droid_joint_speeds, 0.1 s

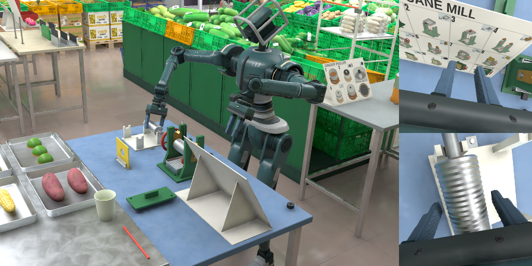R joints 90 59 -116 98 -102 42 -44, 516 -285 922, 35 19 -92, 94 -5 34, 80. L joints 106 65 -94 85 -92 77 18, 566 416 1165, 43 -1 -90, -4 -100 -1, 31. Torso joints 480. Base. Camera 1632 1635 1861, -55 -74 -40, -81 59 3

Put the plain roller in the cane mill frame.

[0.00, 0.00, 0.00, -0.01, 0.01, 0.00, -0.02, 0.64, 0.00, 0.00, 0.00, 0.01, 0.00, 0.00, 0.00, 0.72, 0.000, 0.000, 0.000, 0.00]
